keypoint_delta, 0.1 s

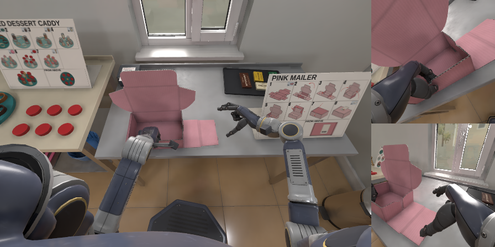R 165 547 373, -68 72 10, -23 -34 91, 96, tips 15 -11 123, 24 105 124, 6 105 125, -10 40 65, -22 38 59. L -128 615 303, 1 100 4, 6 3 -100, 0, tips 15 -40 124, 25 -52 125, 7 -52 124, -11 -43 56, -22 -42 51. Base. Head 10 57. Camera 1429, 0 83 55, 100 0 0

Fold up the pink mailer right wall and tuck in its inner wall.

R500501501500499500500499500t500499500i501501499m500501500r500500500l500500500 L500513500500500495500501495t505464480i494518492m498515491r500500500l500500500 B500500500
